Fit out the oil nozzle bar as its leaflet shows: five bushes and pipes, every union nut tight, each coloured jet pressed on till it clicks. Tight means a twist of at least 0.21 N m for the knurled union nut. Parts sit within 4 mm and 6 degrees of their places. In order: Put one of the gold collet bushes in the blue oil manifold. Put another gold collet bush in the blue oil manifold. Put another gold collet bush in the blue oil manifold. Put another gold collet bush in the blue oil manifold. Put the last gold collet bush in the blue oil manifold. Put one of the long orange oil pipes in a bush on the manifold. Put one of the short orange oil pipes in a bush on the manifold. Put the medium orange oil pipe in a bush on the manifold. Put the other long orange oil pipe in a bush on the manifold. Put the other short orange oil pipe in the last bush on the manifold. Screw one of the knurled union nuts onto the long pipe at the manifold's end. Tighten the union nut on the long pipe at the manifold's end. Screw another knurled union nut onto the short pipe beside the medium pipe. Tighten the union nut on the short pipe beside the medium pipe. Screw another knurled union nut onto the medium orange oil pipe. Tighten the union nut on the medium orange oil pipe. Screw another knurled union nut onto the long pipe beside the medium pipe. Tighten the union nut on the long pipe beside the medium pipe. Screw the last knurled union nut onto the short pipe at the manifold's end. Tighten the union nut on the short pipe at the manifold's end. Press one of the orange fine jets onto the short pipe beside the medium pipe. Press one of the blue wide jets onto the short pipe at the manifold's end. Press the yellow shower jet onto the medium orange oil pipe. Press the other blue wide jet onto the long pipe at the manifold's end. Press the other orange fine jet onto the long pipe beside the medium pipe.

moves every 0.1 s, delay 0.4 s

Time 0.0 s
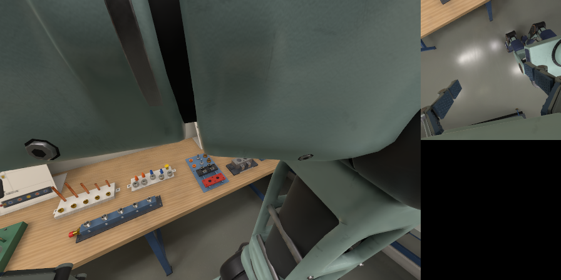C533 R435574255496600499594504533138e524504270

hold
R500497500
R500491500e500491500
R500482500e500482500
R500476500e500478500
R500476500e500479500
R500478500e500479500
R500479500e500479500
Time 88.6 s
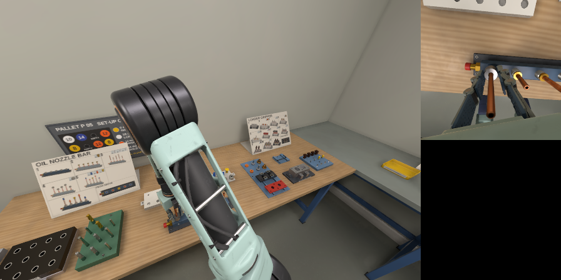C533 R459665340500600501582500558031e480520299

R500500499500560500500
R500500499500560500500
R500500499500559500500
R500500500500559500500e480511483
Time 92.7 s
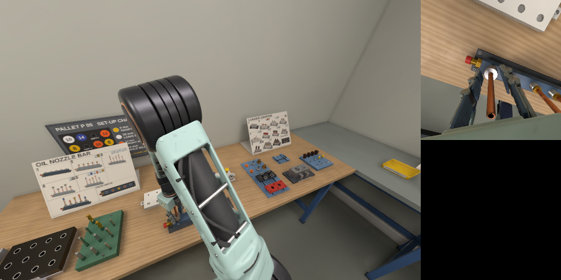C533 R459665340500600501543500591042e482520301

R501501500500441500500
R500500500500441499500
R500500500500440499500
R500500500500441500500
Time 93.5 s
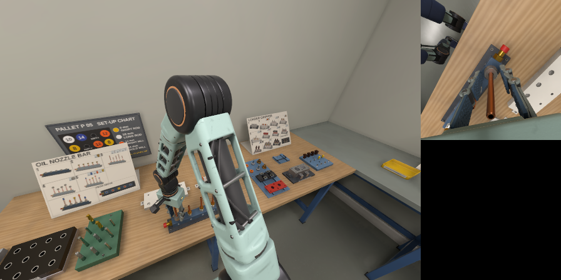C533 R459665340500600500402500521042e494520311

R501500500500478500500e511503508
hold
hold
R500500500500500500500
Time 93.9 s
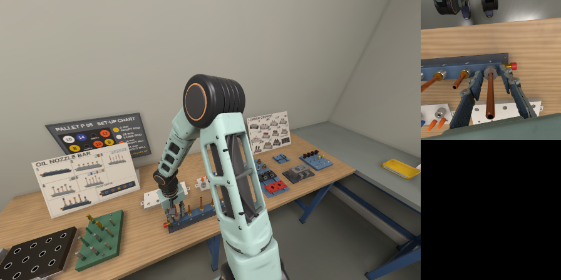C533 R459665340500600500422500437042e502521317

hold
hold
R500500500500500500460
R500500500500500500460
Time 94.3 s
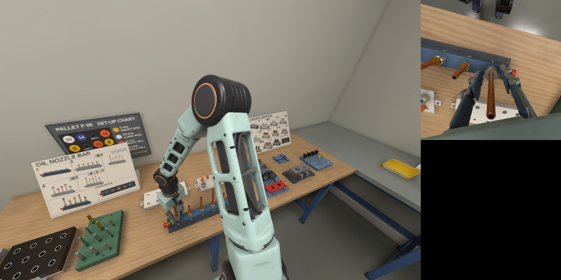C533 R459665340500600500436500423042e504522319

R500500500500500500460
R500500500500501500465
hold
hold
R500500500500513500500
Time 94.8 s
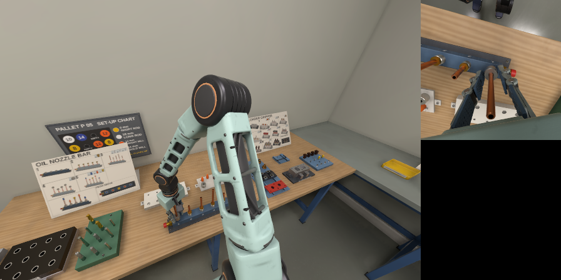C533 R459665340500600500436500423031e504522319

R500500500500537500500
R500500500500553501500
R500500500500559501500
R500500501500560500500
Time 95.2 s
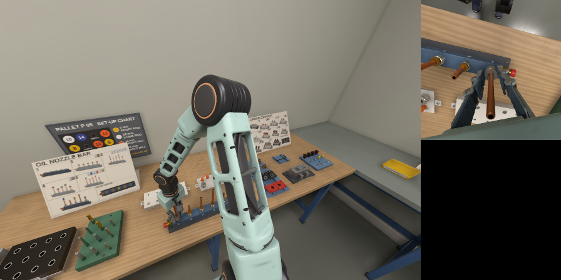C533 R459665340500600500434500425031e504522319

R500500501500560500500
R500500501500559500500e483497486
R500500501500559500500
R500500500500558500500
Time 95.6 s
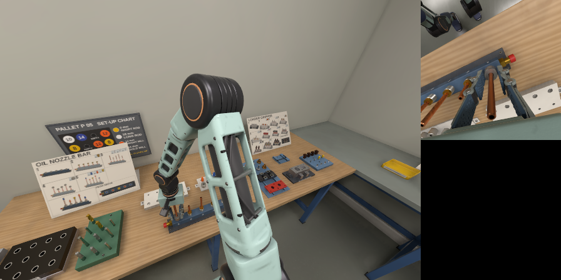C533 R459665340499600500400499493031e499521315

R501500500500559500500
R501500500500559500500
R501500500500559500500
R501500500500560500500
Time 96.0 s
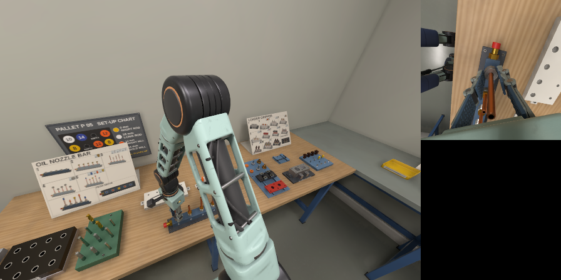C533 R459665340499600500432500573031e493519310

R501500500500559499500
R501500500499559499500e482502486
R501500500499560500500
R501500499500560500500
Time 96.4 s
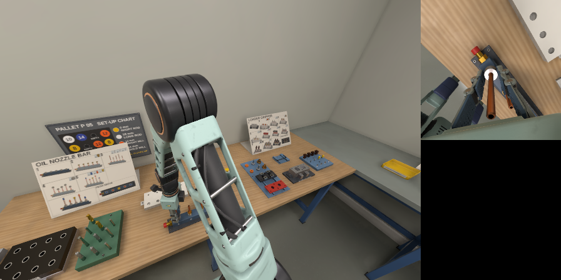C533 R459665340499600500525500597031e486519304

R501500499500560500500
R500500499500558500500
R500500499500559500500
R500500499500559500500
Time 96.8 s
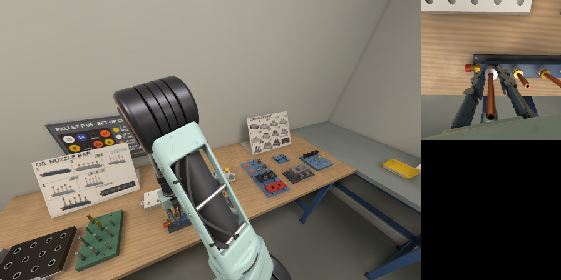C533 R459665340499600500586500551031e480520300

R500500499500559500500e481507485
R500500499500559500500
R500500499500560500500
R500500499500560500500
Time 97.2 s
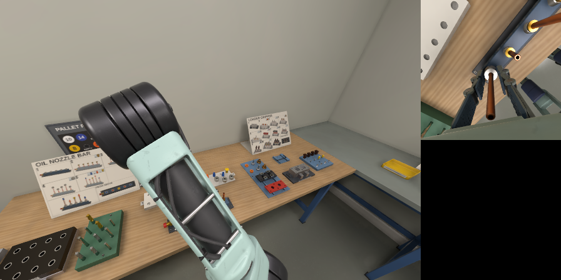C533 R459665340500600500594500465031e474522294

R500500500500559500500
R500500500500559500500e480513484
R500500500500560500500
R500501500500559500500
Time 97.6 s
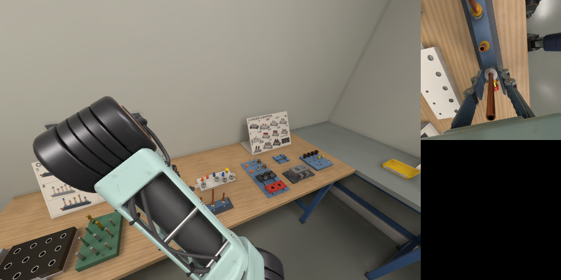C533 R459665340500600500531500405031e466525288

R500501500500561500500
R500501500500547500500
R500500500500523499500
hold
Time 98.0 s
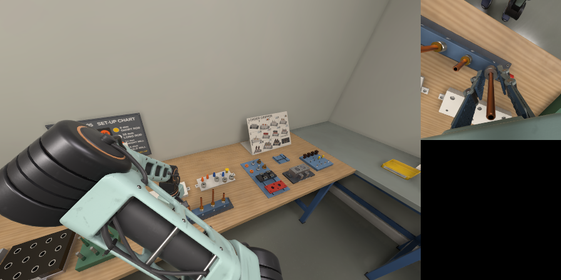C533 R459665340500600500447500415031e458530282

hold
hold
R500500500500501500513
hold
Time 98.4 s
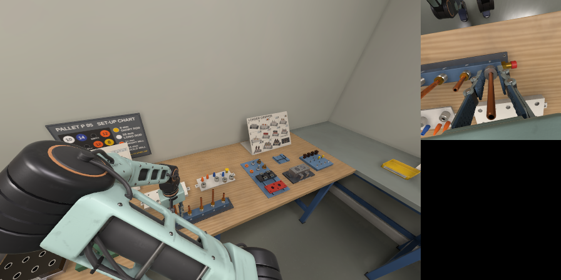C533 R459666340500600500411500454031e453534278

hold
hold
R498496504e498503497
R494489512
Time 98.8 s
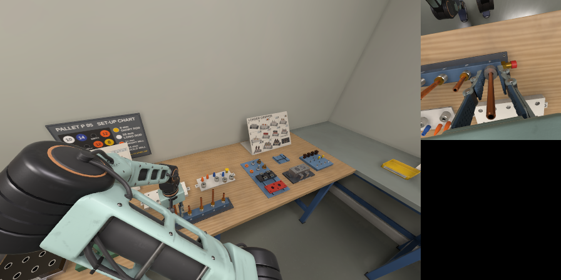C533 R459666340500600500411500454037e453534278

R492484520500491500500
R492482526500475500500
R497484528500460500500
R504488529500451500500
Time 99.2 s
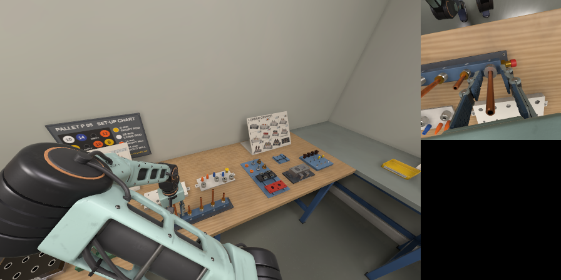C533 R458664342500600500411500455044e453535277

R511492531501447500500
R516496531501446501500
R518499529500446501500e519495531
R520500528500446500500
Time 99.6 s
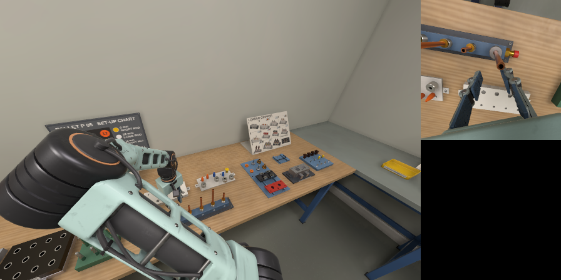C533 R456657353500600500438500421044e455533283

R521502526501446500500
R521503526501446500500
R523504526500445500500
R522505525500446500500
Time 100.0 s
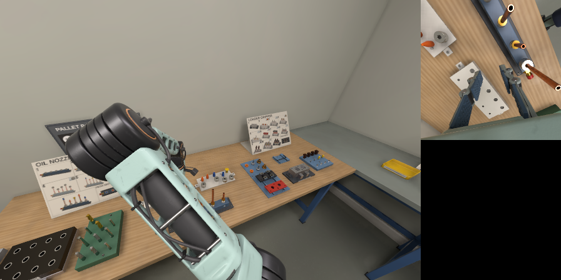C533 R463655366500600500515500401044e464530296

R523505524500446500500
R523506523501446500500
R523508523501446500500e523505524
R523509524500445500500e523508525
